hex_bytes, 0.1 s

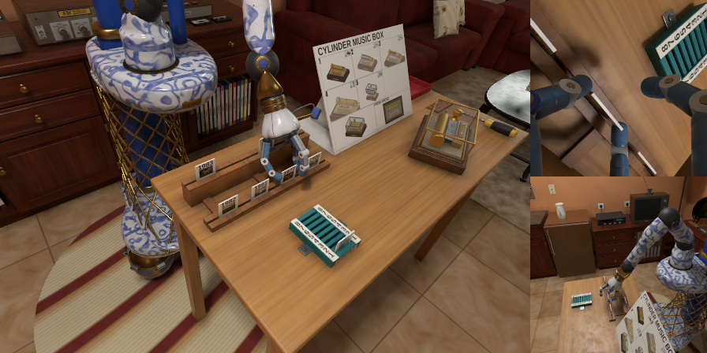R 101 494 567, 35 83 -43, -42 -28 -87, 53, tips 0 -36 146, 27 16 146, -31 19 147. Base. Camera 555, 5 67 74, 100 -7 0

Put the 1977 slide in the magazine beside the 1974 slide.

81B80E7D6800800800BAF800800800800800800800800800800800800
